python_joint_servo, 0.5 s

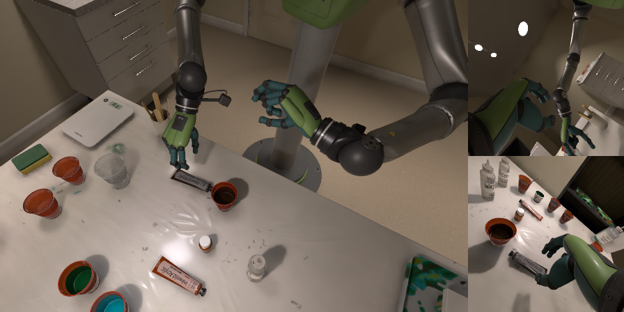R joints 68 5 -88 62 46 -48 47, 651 97 111, -1 7 -100, 91 40 2, 44, tips 15 17 125, 24 77 126, 6 76 125, -10 40 66, -21 39 59. L joints 24 51 -19 89 -34 70 75, 513 228 311, 34 -79 -51, 21 59 -78, 34, tips 16 -22 124, 23 -71 125, 7 -71 125, -10 -41 66, -21 -39 60. Camera 828 503 699, -38 -45 -81, -76 65 0
right.servo_j([1.181, 0.089, -1.532, 1.075, 0.801, -0.832, 0.813])
right.gripper.move(0.044)
right.move_thumb(0.015, 0.017, 0.125)
right.move_index(0.024, 0.077, 0.126)
right.move_middle(0.006, 0.076, 0.125)
right.move_ring(-0.010, 0.040, 0.066)
right.move_little(-0.021, 0.039, 0.059)
left.servo_j([0.412, 0.897, -0.337, 1.556, -0.601, 1.218, 1.317])
left.gripper.move(0.034)
left.move_thumb(0.016, -0.022, 0.124)
left.move_index(0.023, -0.071, 0.125)
left.move_middle(0.007, -0.071, 0.125)
left.move_ring(-0.010, -0.041, 0.066)
left.move_little(-0.021, -0.039, 0.060)

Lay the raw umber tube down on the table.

right.servo_j([1.225, 0.157, -1.537, 1.196, 0.828, -0.886, 0.843])
right.move_index(0.024, 0.076, 0.126)
right.move_middle(0.006, 0.075, 0.125)
left.move_thumb(0.015, -0.022, 0.124)
left.move_middle(0.007, -0.072, 0.125)
left.move_little(-0.021, -0.039, 0.059)
